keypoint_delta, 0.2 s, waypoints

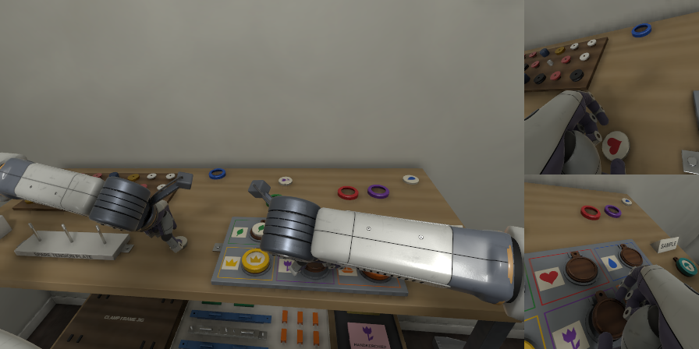R 70 430 388, -15 96 22, 83 0 56, 29, tips 16 17 107, 16 77 108, 7 44 67, -10 41 59, -22 40 53. L -222 433 479, 24 96 11, 42 0 -91, 30, tips 16 -16 108, 16 -78 109, 6 -44 74, -10 -40 66, -21 -39 59. Base. Camera 458, -4 51 86, 100 7 0

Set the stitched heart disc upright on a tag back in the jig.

R501509500511500510486500494t500503499i501496499m500500500r500500501l500500500 L499511504499500503503500495t500499500i499499500m500500500r500500500l500500500 B500500500
